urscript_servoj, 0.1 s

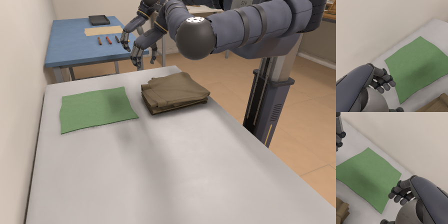R joints 65 73 -66 128 60 -65 49, 472 -251 218, -1 7 -100, 98 19 0, 43, tips 15 18 125, 21 76 125, 4 76 125, -12 77 122, -28 78 109. L joints 83 12 -87 113 46 -98 103, 460 -63 220, 1 -11 -99, -100 -7 0, 43, tips 15 -18 125, 21 -76 125, 4 -76 126, -12 -77 122, -28 -78 109. Torso joints 731. Base. Camera 594 751 534, -22 -80 -56, -96 27 0
servoj([1.1313, 1.2760, -1.1542, 2.2403, 1.0519, -1.1354, 0.8477]) # right
rq_move(140) # right
set_thumb([0.015, 0.018, 0.125]) # right
set_index([0.021, 0.076, 0.125]) # right
set_middle([0.004, 0.076, 0.125]) # right
set_ring([-0.012, 0.077, 0.122]) # right
set_little([-0.028, 0.078, 0.109]) # right
servoj([1.4437, 0.2063, -1.5202, 1.9770, 0.8101, -1.7018, 1.8033]) # left
rq_move(141) # left
set_thumb([0.015, -0.018, 0.125]) # left
set_index([0.021, -0.076, 0.125]) # left
set_middle([0.004, -0.076, 0.126]) # left
set_ring([-0.012, -0.077, 0.122]) # left
set_little([-0.028, -0.078, 0.109]) # left
set_torso([0.731])
set_base([0.000, 0.000, 0.0000])

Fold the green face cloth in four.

servoj([1.1094, 1.1650, -1.1707, 2.0972, 0.9917, -1.1199, 0.8340]) # right
rq_move(81) # right
set_thumb([0.015, 0.006, 0.125]) # right
set_index([0.021, 0.088, 0.125]) # right
set_middle([0.004, 0.088, 0.125]) # right
set_ring([-0.012, 0.089, 0.122]) # right
set_little([-0.028, 0.088, 0.109]) # right
servoj([1.4154, 0.2291, -1.5436, 1.8636, 0.7644, -1.6041, 1.7201]) # left
rq_move(83) # left
set_thumb([0.015, -0.006, 0.125]) # left
set_index([0.021, -0.088, 0.125]) # left
set_middle([0.004, -0.088, 0.126]) # left
set_ring([-0.012, -0.089, 0.122]) # left
set_little([-0.027, -0.087, 0.109]) # left
set_base([0.000, 0.000, -0.0001])
